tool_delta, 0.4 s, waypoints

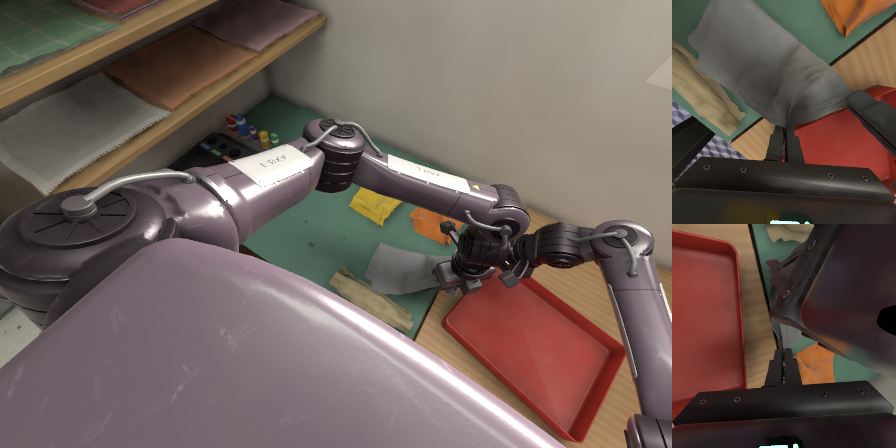R 349 641 269, -30 92 25, -71 -39 59, 2. L 275 644 200, 7 100 -5, 97 -6 22, 3. Base. Head 35 59. Camera 762, 0 86 51, 100 0 0

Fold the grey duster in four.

R510544508501500500498 L525476487494493499498 B500500500
